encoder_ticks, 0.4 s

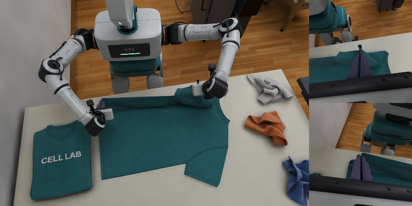R joints 115 17 -128 72 -28 113 -143, 363 -159 882, -75 -8 -65, -10 100 0, 3. L joints 140 45 -135 84 -40 115 -146, 356 324 967, -52 -5 -85, -10 99 0, 5. Torso joints 195. Base. Camera 887 98 1871, -46 1 -89, 6 100 -2
3354,2241,593,2863,1727,3328,417,3,3635,2556,508,3001,1596,3357,390,5,195,0,0,2048

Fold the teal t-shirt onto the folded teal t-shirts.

3348,2244,590,2869,1734,3332,419,1,3647,2563,494,3024,1608,3355,398,4,195,0,0,2048
